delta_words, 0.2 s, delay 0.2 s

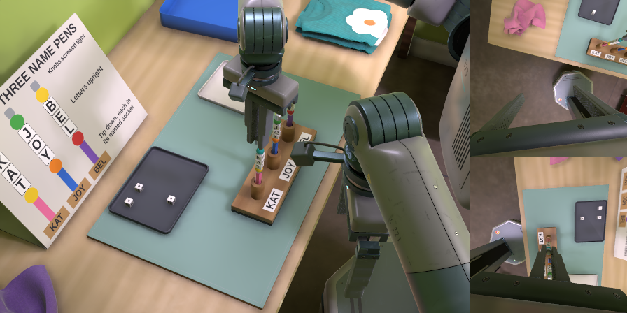R 43 876 773, 0 100 0, -81 0 59, 14. L 165 766 466, 0 100 0, 3 0 100, 128. Base. Camera 1098, 0 77 64, 100 0 0

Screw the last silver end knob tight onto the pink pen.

R right 5 down 22 away 8 close 3 L away 1 B500500500
